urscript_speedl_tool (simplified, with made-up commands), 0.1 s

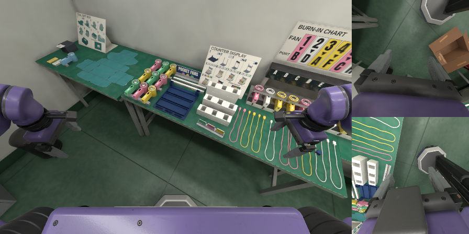R 379 438 208, 0 100 1, 1 1 -100, 94. L -380 437 208, 0 100 1, -1 1 -100, 94. Base. Head 0 54. Camera 761, 0 81 58, 100 0 0

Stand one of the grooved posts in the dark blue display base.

right: speedl(in_tool([0.000, 0.000, 0.000, 0.00, 0.00, 0.00]), a=5)
right: rq_move(0)
left: speedl(in_tool([0.000, 0.000, 0.000, 0.00, 0.00, 0.00]), a=5)
left: rq_move(0)
set_base([0.294, -0.002, -0.14])
set_head([0.00, 0.00])
